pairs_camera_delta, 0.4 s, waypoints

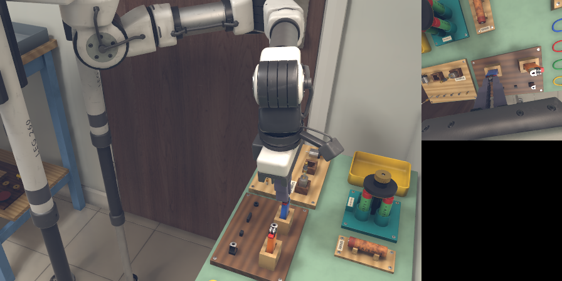R 127 89 760, 14 76 64, -39 63 -67, 7. Camera 606, 0 -82 -57

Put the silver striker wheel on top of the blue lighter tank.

position x=+0 y=+3 z=+2 grip=+1
